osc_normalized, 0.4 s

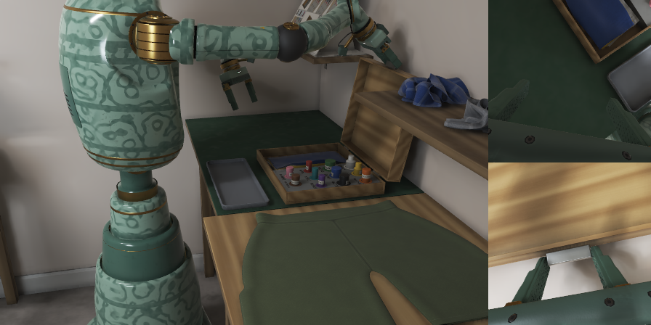R 756 -212 355, 70 -12 -71, 17 99 0, 60. L 426 148 174, 24 -35 -91, -83 -55 -1, 110. Base. Camera -203 -1395 630, 35 86 -38, 93 -38 -1

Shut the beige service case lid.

[-0.156, 0.025, 0.030, 0.000, 0.014, -0.002, -0.04, 0.000, 0.000, 0.000, 0.000, 0.000, 0.000, -1.00, 0.000, 0.000, 0.000]
